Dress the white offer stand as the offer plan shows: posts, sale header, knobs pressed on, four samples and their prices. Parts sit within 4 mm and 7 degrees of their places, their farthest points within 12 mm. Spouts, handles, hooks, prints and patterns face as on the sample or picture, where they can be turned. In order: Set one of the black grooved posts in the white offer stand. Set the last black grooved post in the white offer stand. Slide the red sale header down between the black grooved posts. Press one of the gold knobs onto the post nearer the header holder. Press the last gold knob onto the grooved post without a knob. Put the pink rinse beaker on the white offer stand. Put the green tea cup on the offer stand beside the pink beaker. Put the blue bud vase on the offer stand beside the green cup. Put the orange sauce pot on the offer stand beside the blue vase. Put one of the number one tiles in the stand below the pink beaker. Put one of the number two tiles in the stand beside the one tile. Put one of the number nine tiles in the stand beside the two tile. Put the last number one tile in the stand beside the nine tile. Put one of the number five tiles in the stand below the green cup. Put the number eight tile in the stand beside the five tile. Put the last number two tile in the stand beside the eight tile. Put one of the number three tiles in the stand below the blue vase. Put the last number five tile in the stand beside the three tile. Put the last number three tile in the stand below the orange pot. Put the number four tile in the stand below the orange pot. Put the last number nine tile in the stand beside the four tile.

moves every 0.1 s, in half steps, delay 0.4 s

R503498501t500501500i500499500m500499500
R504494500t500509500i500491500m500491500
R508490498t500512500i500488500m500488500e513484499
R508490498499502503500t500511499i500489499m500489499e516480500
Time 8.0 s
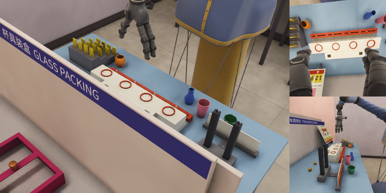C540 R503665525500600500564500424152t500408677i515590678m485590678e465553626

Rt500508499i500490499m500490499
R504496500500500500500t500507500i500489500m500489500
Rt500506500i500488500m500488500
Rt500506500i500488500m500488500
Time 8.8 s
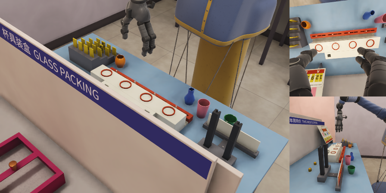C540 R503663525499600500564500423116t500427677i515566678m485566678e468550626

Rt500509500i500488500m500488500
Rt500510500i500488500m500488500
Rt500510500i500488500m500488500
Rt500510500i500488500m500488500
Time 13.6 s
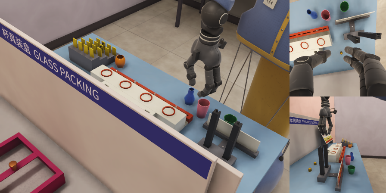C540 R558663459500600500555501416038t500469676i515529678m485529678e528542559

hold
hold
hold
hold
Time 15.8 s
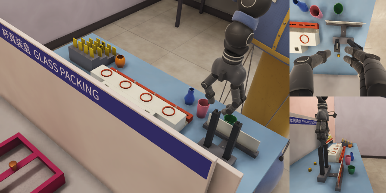C540 R575672447500600500575500434038t500469676i515529678m485529678e535543541

R501548502
R501554502e494534482
R503552501t500504500i500497500m500497500
R504536500i500496500m500496500
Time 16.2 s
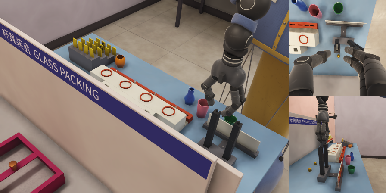C540 R575675447500600500575500434038t500469676i515529678m485529678e535544540

R505522501t500501500i500499500m500499500
R503510501t500505499i500496500m500496500
Rt500504500
R502500499i500496500m500496500
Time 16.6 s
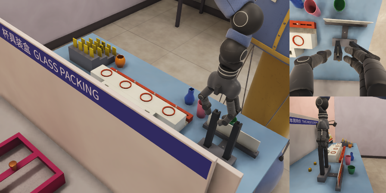C540 R575686448501600501575500434034t500471676i515528678m485528678e533551537

Rt500503501i500496501m500496501
Rt500504501i500496501m500496501
R504496500t500504500i500496500m500496500
Rt500505500i500494500m500494500
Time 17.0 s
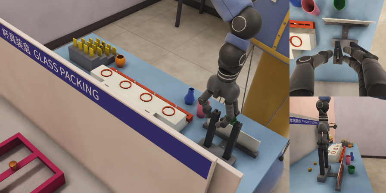C540 R575689448501600500575500434026t500475676i515524678m485524678e532553536

R503494501t500501500i500499500m500498500
R502482499t500506497i500496498m500496498
R503470498t500512495i500492496m500493496
R504454500501498502500t500515494i500489496m500490496
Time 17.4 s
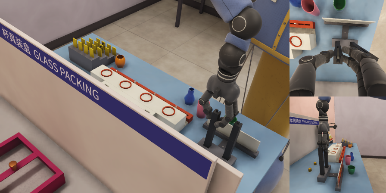C540 R575689448501600500575500434019t500478677i515520678m485520678e532553536

R501442502501496502500e510462513
R488444507500484500500e506460522
R476452514500472500500i500489496e500464528
R463462519500468500500e494470534
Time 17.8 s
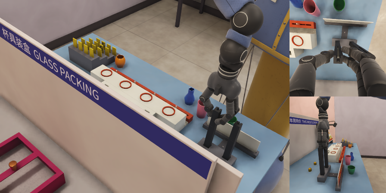C540 R575684448501600500575500434016t500480676i515519678m485519678e533551537

R456470523500466500500e491472536
R454476524500464500500e491476536
R454476524500464500500e491476536
R453480527501464502500e491480533
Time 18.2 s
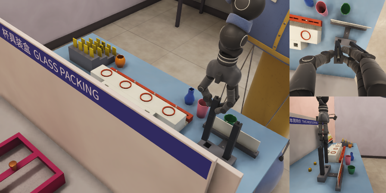C540 R571673450500600500584500446016t500481676i515519678m485519678e534543542

R452482526501464502500e491480533
R452486526500464500500e493482532
R451484527500464500500e494482534
R450486529501464502500e493484532
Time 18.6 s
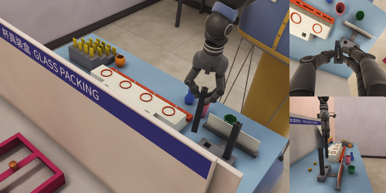C540 R560669455501600500596500471016t500481676i515519678m485519678e532536551

R451488527501464502500e494486529
R451488527500466500500e494486529
R451488527500466500500e494486529
R451490527500464500500e495488526
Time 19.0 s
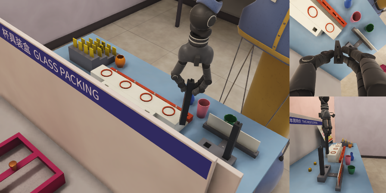C540 R549666462500600500600500498016t500481676i515519678m485519678e531531559

R451492527501464502500e496490525
R451494527499464503500e488502528
R451498527500464500500e473518532
R452500528500466500500e473518530
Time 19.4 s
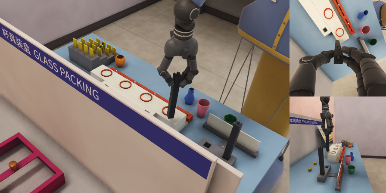C540 R538664468501600500597499525016t500481676i515519678m485519678e529527566

R451502527501466502500e472524528
R452506526501464502500e469532527
R458512522500466500500e468536525
R470518515498472501500e472536516
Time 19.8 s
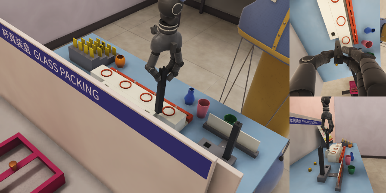C540 R526664474501600500586499550016t500481676i515519678m485519678e527527573

R484518509499480503500e479532508
R496510505
hold
hold
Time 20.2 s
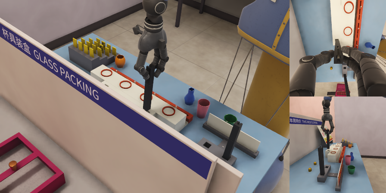C540 R516667480501600500571499571016t500481676i515519678m485519678e520533580

R503496498500500500500
R503496498
R507498496502502499500
R509498492
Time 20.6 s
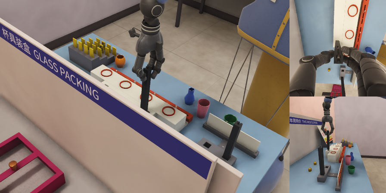C540 R514669481500600500566500575016t500481676i515519678m485519678e518536581

R510500489504502500500
R508500490504504500500
R508502493
R505506497
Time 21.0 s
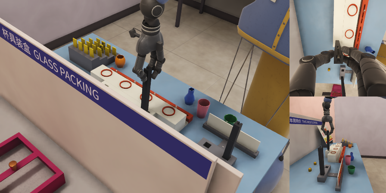C540 R515669480501600501567499575016t500481676i515519678m485519678e518536581

R503508501
R503508501
R503508501
R504508500
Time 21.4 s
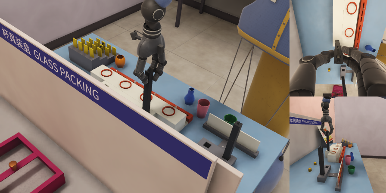C540 R516670478501600503568497573016t500481676i515519678m485519678e519537577

R504506500
R502502499
hold
hold
